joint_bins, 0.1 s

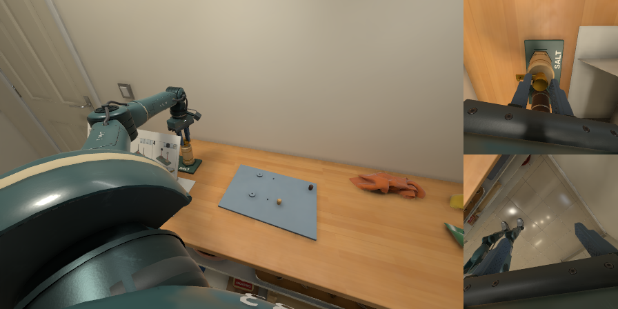R joints 134 4 110 78 41 82 110, 390 -546 1254, 0 0 -100, 0 -100 0, 110. L joints 69 77 -70 48 -93 87 -103, 382 696 1027, 0 0 -100, -96 -29 0, 31. Torso joints 503. Base. Head 47 37. Camera 89 63 1445, 55 58 -60, 73 -68 0

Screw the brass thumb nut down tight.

128 128 128 128 128 128 128 255 127 128 129 129 127 129 170 71 128 128 128 128 128 128
